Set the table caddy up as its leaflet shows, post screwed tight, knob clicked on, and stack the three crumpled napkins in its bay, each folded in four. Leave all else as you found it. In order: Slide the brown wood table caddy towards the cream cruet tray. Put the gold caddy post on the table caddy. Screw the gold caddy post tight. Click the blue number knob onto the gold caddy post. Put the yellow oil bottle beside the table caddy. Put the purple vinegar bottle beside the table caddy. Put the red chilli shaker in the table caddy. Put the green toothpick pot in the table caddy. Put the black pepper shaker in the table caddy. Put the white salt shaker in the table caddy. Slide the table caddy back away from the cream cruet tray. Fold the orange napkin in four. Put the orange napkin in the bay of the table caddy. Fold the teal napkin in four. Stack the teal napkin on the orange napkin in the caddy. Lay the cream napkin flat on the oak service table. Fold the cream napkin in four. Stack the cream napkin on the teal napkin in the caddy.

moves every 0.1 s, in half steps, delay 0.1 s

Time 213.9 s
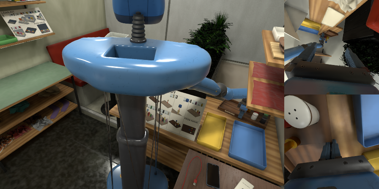C534 R704725503500600500437500422008e631646479 L540654565584553485518500598094e468677520

R506496477500484500500
R507496473500482500500
R507496467498482499500
R508496463498484499500
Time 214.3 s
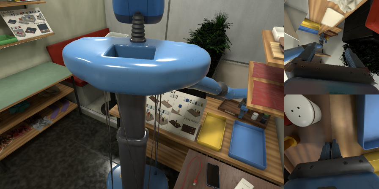C534 R705725503500600501443500418010e632644479 L540654566584553485518500598094e468677520

hold
hold
hold
R505496474496500499500
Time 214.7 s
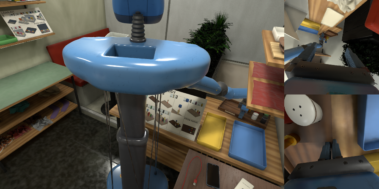C534 R705725503499600501445500417011e632644479 L540654567584553485518501598094e468677520

R500496487496510499500
R499494497496514499500
R496494505498512499500
R497494503498506499500
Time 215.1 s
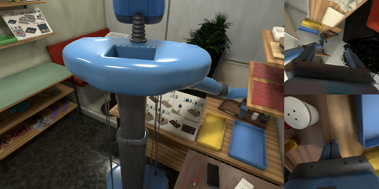C534 R705725503500600500435500424007e632643479 L541654565583553484518500598094e469677520

hold
hold
R501492504506496500500
R501492509513496498500
